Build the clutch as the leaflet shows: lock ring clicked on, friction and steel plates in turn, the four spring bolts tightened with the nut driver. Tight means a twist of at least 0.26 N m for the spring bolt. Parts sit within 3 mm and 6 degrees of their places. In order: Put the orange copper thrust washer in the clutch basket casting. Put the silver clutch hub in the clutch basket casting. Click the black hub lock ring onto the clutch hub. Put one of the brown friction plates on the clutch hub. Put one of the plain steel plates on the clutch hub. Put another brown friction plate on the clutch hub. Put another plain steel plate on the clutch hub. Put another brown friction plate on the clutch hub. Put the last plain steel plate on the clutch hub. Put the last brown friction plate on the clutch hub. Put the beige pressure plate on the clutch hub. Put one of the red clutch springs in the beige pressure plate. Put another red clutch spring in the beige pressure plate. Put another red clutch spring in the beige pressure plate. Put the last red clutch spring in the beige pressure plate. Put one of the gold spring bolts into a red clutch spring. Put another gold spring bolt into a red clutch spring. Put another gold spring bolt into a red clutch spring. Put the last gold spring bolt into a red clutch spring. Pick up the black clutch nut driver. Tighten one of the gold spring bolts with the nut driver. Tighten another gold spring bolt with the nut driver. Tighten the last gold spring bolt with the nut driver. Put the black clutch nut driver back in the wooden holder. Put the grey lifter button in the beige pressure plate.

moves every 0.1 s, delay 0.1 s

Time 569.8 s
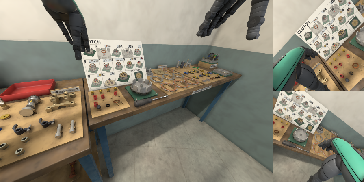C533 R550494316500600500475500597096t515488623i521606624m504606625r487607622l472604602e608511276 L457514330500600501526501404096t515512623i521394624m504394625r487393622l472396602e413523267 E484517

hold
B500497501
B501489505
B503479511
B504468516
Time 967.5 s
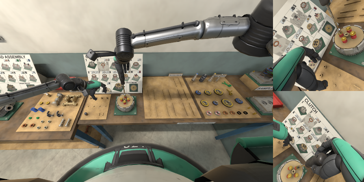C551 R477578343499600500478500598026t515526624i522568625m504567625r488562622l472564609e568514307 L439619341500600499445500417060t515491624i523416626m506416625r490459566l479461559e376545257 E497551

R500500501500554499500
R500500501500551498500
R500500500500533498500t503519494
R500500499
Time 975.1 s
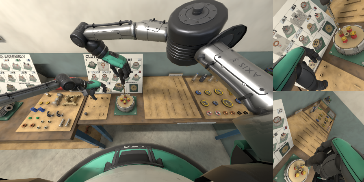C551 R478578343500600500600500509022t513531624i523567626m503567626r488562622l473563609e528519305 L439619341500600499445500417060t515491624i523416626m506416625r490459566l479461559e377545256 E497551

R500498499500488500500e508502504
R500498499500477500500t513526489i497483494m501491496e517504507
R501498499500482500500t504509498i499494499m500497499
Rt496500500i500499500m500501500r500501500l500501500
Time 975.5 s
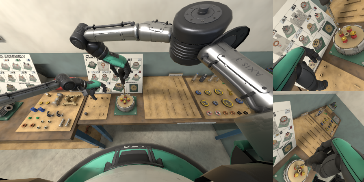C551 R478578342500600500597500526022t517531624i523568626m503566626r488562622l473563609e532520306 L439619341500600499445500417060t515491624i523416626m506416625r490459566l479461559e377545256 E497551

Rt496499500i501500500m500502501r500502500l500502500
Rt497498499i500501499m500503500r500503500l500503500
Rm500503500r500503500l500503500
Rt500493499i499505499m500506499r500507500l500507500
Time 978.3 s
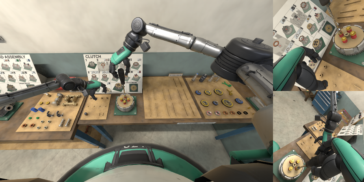C551 R479578342499600500407499464031t515524624i521570625m504569626r488570622l473572609e570536309 L439619341500600499445500417060t515491624i523416626m506416625r490459566l479461559e377545256 E497551

R501499500t500499500i500498500m500498499r500496499l500496500
R501495500t501513496i499494498m500495497r500497500l500496500
R500491500t502526490i499487495m501491496
R500486497500497500500t504536484i499482493m501489495r500498500
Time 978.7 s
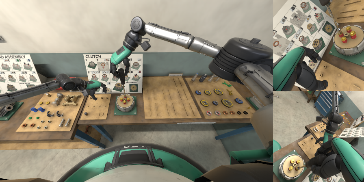C551 R479577342500600500407500463025t515526625i521564625m504566626r488562622l472564609e569535309 L439619341500600500445500417060t515491624i523416626m506416625r490459566l479461559e376545257 E497551

R500485493500493500500t503534486
R500489489500489500500i499480493m501487495r500499500l500499500
R500495485500486500500m501486495r500499500
R500498484500484500500
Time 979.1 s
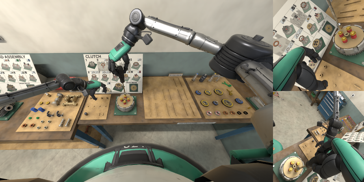C551 R479572340500600500411500454022t516529624i521565625m504567626r488560622l472561609e569534309 L439619341500600499445500417060t515491624i523416626m506416625r490459566l479461559e377545256 E497551

R500499483500483500500
R500499484499483499500e492498501
R501499485499485499500e493498501
R500499490500491500500e496499501
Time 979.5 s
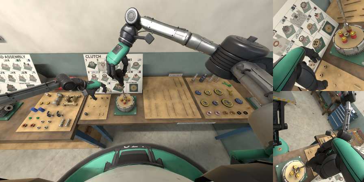C551 R479572333500600500425500434022t516529624i521565625m504567626r488559622l472561609e566534310 L439619341500600499445500417060t515491624i523416626m506416625r490459566l479461559e377545256 E497551

hold
hold
hold
hold
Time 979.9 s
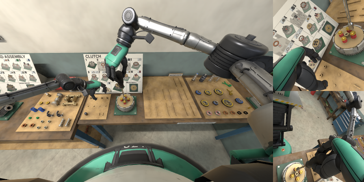C551 R479571330500600500430500428022t516529624i521565625m504567626r488559622l472561609e565534310 L439618341500600499445500417060t515491624i523416626m506416625r490459566l479461559e377545256 E497551

hold
R500500500
R500501500
hold
hold
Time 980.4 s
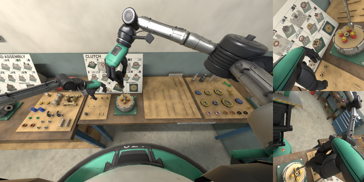C551 R479572330500600500430500428022t516529624i521565625m504567626r488559622l472561609e565534310 L439618341500600499445500417060t515491624i523416626m506416625r490459566l479461559e377545256 E497551

hold
R492502492504501496500
R484505485507502493500t501532487
R480506481509503491500
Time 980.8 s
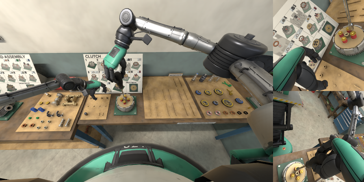C551 R477572328504600504430505429022t516529624i521565625m504567626r488559622l472561609e564533310 L439618341500600499445500417060t515491624i523416626m506416625r490459566l479461559e376545256 E497551

R481506481509504491500
R481506481510504491500
R482506483509503492500e482485500
R489503489505502495500
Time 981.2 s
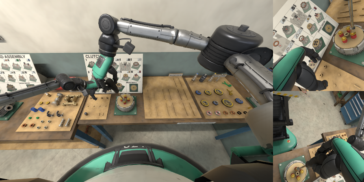C551 R469576321517597517428524435022t515529624i521565625m504567626r488559622l472561609e558529311 L439618341500600499445500417060t515491624i523416626m506416625r490459566l479461559e377545256 E497551

hold
hold
hold
Rt503531487
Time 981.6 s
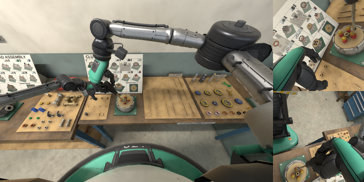C551 R467577319520596519428528437022t515529624i521565625m504567626r488559622l472561609e554527311 L439619341500600499445500417060t515491624i523416626m506416625r490459566l479461559e377545257 E497551

hold
R499500500
R500502502
R501503502
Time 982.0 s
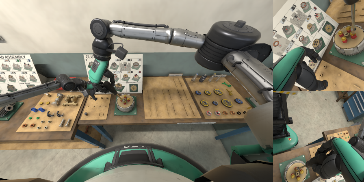C551 R467577320520596519428527437022t515529624i521565625m504567626r488559622l472561609e554527311 L439619341500600499445500417060t515491624i523416626m506416625r490459566l479461559e377545257 E497551

R501503502
R502502502
R504501502
R505500503
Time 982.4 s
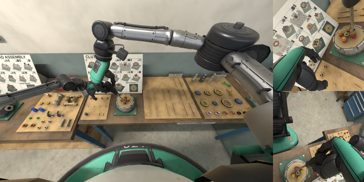C551 R468578321520596519428527437022t515529624i521565625m504567626r488559622l472561609e554528311 L439619341500600499445500417060t515491624i523416626m506416625r490459566l479461559e377545256 E497551

R504500503
R502500502501504500500
R501501501503511502500
R501501500505516503500
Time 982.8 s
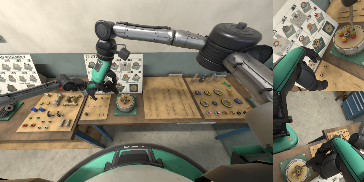C551 R469578322520596519425527440022t515529624i521565625m504567626r488559622l472561609e556528311 L439619341500600500445500417060t515491624i523416626m506416625r490459566l479461559e377545257 E497551

R501501500505518504500
R501501500505518504500
R501501500505518503500e512493499
R500502500504518503500
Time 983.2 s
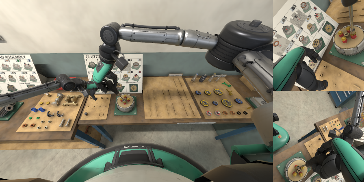C551 R469578322519596520411526463022t515529624i521565625m504567626r488559622l472561609e562527310 L439619341500600500445500417060t515491624i523416626m506416625r490459566l479461559e377545257 E497551

R500502500504518504500
R504501503502517506500e515495497
R512499510498514509500
R517498514494512511500
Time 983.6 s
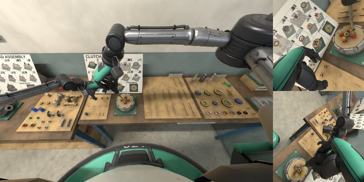C551 R470577322517597518403519488022t515529624i521565625m504567626r488559622l472561609e567523310 L439619341500600500445500417060t515491624i523416626m506416625r490459566l479461559e377545257 E497551

R519498516492512511500
R518500516492512511500
R517500516491511512500
R513500511493509509500
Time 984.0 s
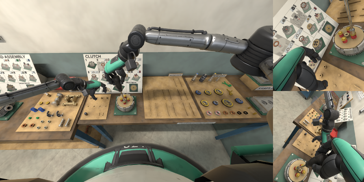C551 R476576328502600506400502504022t515529624i521565625m504567626r488559622l472561609e579528306 L439618341500600500445500417060t515491624i523416626m506416625r490459566l479461559e376545256 E497551

R506501505
R501501501
hold
hold
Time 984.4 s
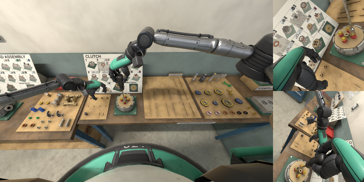C551 R479576330496600501401496510022t515529624i521565625m504567626r488559622l472561609e585531304 L439618341500600500445500417060t515491624i523416626m506416625r490459566l479461559e376545257 E497551

R500501501500518500500t504530488i500482493m500486494
R500501501500537499500t504529489i500482494
R499501500500545499500t504528490i500483494m500486495
R498501500500547500500m500487495
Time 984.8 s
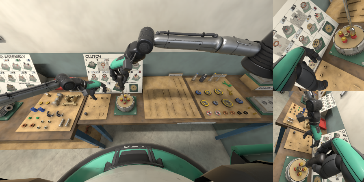C551 R479576331498600501409497542022t515529624i522564625m504567626r488559622l472561609e586528304 L439618341500600499445500417060t515491624i523416626m506416625r490459566l479461559e376545256 E497551

R498501501500550500500
R499501503500554499500t502528490i498484495
R499501503501557499500
R499501503501559499500
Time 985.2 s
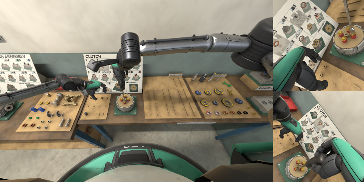C551 R478576331498600501472498596022t516529624i522564625m503566626r488559622l472561609e572524308 L439618341500600499445500417060t515491624i523416626m506416625r490459566l479461559e376545257 E497551

R499500502501559499500t502526491m501488496e442501509
R499500501501559499500i499484495e443487503
R500500501501559499500i499485495e443466495
R501500501501560499500t502525491m501489496e447475492
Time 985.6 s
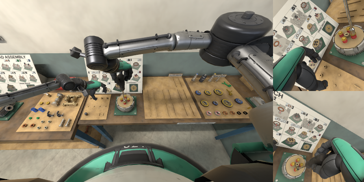C551 R478577332499600502545499589022t516528624i521564625m503566626r488559622l472561609e555523310 L439619341500600500445500417060t515491624i523416626m506416625r490459566l479461559e377545257 E497551

R501499501501560499500
R501499501500559499500e458499491
R501499501500554500500e466488488
R500498500501534500500
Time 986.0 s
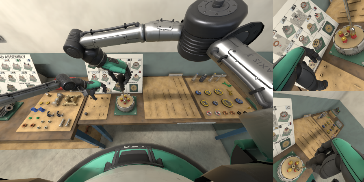C551 R479577332501600502599499515022t516528624i521564625m504566626r488559622l472561609e533515306 L439619341500600499445500417060t515491624i523416626m506416625r490459566l479461559e377545256 E497551

R500498499501513500500
hold
hold
R500499500t501519494i500489496m500491496
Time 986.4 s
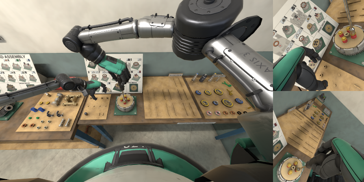C551 R478577332501600502600499503022t516528624i521564625m504566626r488559622l472561609e531515305 L439618341500600499445500417060t515491624i523416626m506416625r490459566l479461559e377545256 E497551

Rt500507499i500496499m500497499
Rt500499500i500501500m500501500r500501500
Rt500499500m500501500r500502500l500502500
Rt500499500i500502500m500502500r500503500l500503500
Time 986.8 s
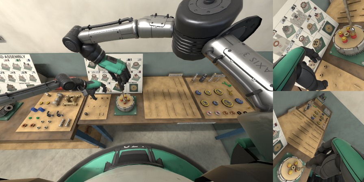C551 R478577332501600502600499503025t515526624i522565626m503567626r488559622l472561609e531515305 L439619341500600499445500417060t515491624i523416626m506416625r490459566l479461559e377545256 E497551

Rt500498500i500502500m500502500r500503500l500504500
Rt500495500i500506500m500505500r500507500l500507500
Rr500511500l500510500
Rt500497500m501502499r500509500l500509500
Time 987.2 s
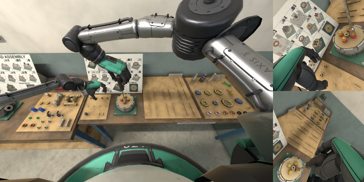C551 R478577332501600502600499503032t515523624i522570626m503571626r488565622l472567609e531515305 L439619341500600499445500417060t515491624i523416626m506416625r490459566l479461559e377545256 E497551

hold
R500500500499496500500t500499500i499501500m501501499r500503500l500504500
R500501500499476500500t500495500i499505500m500505500r500506500l500506500e513501504
R500501500499453500500e528505509
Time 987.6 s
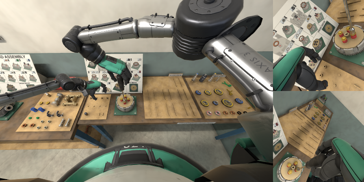C551 R478577332501600502600499510037t515521624i521572626m504573625r488573622l472575609e531515305 L439619341500600499445500417060t515491624i523416626m506416625r490459566l479461559e377545256 E497551

R500501499499442500500
R500500499500440501500
R500500498500440501500
R500500498499440500500
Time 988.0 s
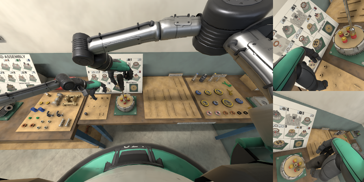C551 R478577332499600502559499581045t515517624i521577626m504577625r488578622l472579609e545514308 L439618341500600500445500417060t515491624i523416626m506416625r490459566l479461559e377545256 E497551

R500501498499441500500e553494497
R500501499499440500500
R501500498499440500500
R501501498499441501500e548511490
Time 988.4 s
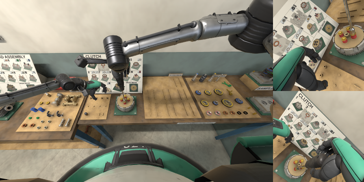C551 R478577331500600500475499597046t515517624i521577626m504577625r488578622l472579609e566512307 L439619341500600500445500417060t515491624i523416626m506416625r490459566l479461559e377545256 E497551

R501501499499447501500
R501500501499454501500
R501500501498457501500
R500500501498458501500
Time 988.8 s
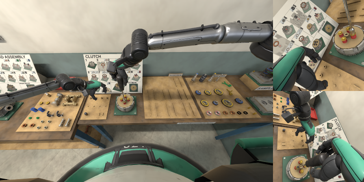C551 R478578331501600500411500546046t515517624i521577626m504577625r488578622l472579609e583518304 L439619341500600500445500417060t515491624i523416626m506416625r490459566l479461559e376545256 E497551

R500500501499459501500
R501500500499456501500e493539506
R501500500499450500500e480544509
R502501500499444500500
